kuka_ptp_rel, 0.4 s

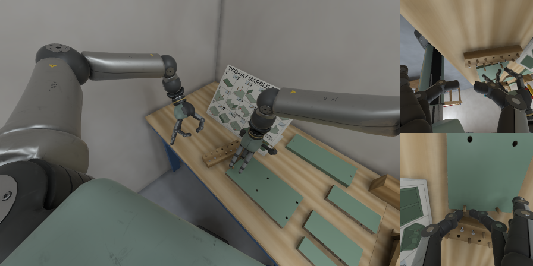R joints 100 7 -115 86 -66 11 5, 530 -4 60, -1 0 -100, -97 26 1, 10, tips 0 -15 145, 23 89 140, 0 13 147, -23 89 140. L joints 101 53 -115 90 -65 46 -97, 488 236 127, -31 -57 -76, 72 -66 21, 24, tips 0 22 129, 23 -102 129, 0 -20 131, -23 -103 129. Torso joints 715. Base. Camera 125 35 637, 57 27 -77, 43 -90 0

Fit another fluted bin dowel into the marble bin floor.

R: PTP_REL {A1 0.31, A2 0.20, A3 0.96, A4 2.42, A5 -0.62, A6 -0.68, A7 2.04}
R: GRIP(16.5)
R: SET_thumb({thumb_x 0.0, thumb_y 1.3, thumb_z -0.3})
R: SET_index({index_x 0.0, index_y 9.8, index_z -8.7})
R: SET_middle({middle_x 0.0, middle_y -0.9, middle_z 0.0})
R: SET_ring({ring_x 0.0, ring_y 9.8, ring_z -8.7})
L: PTP_REL {A1 -0.01, A2 -0.04, A3 -0.01, A4 -0.06, A5 0.00, A6 0.03, A7 -0.02}
